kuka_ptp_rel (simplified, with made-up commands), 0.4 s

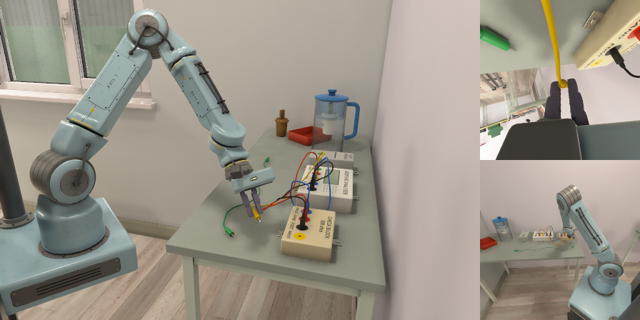R joints -16 36 -50 127 -40 16 -63, 418 -273 861, -2 -62 -78, 93 -29 21, 11. Torso joints 425. Base. Camera -16 -880 1268, 51 78 -35, 84 -55 0

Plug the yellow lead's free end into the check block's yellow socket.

PTP_REL {A1 6.62, A2 -4.65, A3 4.99, A4 -1.36, A5 7.59, A6 -0.22, A7 4.12}
GRIP(0.0)
